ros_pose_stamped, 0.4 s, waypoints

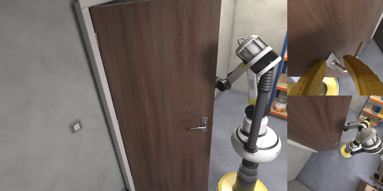R 409 49 1097, 0 60 -80, 99 -13 -10, 40. Camera -260 1314 2232, 61 -57 -56, -73 -67 -13
pose: {position: {x: 0.4088, y: 0.0487, z: 1.0969}, orientation: {x: -0.725, y: -0.612, z: -0.205, w: 0.243}}
gripper: {position: 0.0402}

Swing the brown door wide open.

pose: {position: {x: 0.3496, y: 0.1293, z: 1.0965}, orientation: {x: -0.710, y: -0.638, z: -0.201, w: 0.221}}
gripper: {position: 0.0400}
